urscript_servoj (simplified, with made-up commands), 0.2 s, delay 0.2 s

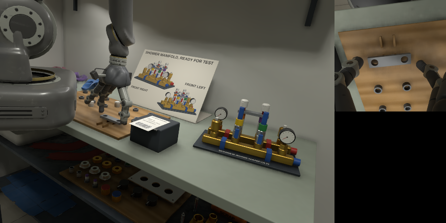R joints -17 23 32 137 -30 33 -59, 287 257 50, -7 -2 -100, -47 88 1, 115, tips 0 -70 176, 30 124 158, 0 68 178, -30 125 157. Torso joints 755. Camera 172 -561 330, 36 88 -30, 93 -34 12
servoj([-0.3010, 0.4004, 0.5620, 2.3899, -0.5239, 0.5800, -1.0345])
rq_move(62)
set_thumb([0.000, -0.070, 0.176])
set_index([0.030, 0.124, 0.158])
set_middle([0.000, 0.068, 0.178])
set_ring([-0.030, 0.125, 0.157])
set_torso([0.755])

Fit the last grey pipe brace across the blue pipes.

servoj([-0.3354, 0.4389, 0.5223, 2.3922, -0.5584, 0.5319, -0.9828])
rq_move(103)
set_thumb([0.000, -0.057, 0.176])
set_index([0.030, 0.125, 0.157])
set_middle([0.000, 0.055, 0.178])
set_ring([-0.030, 0.124, 0.157])
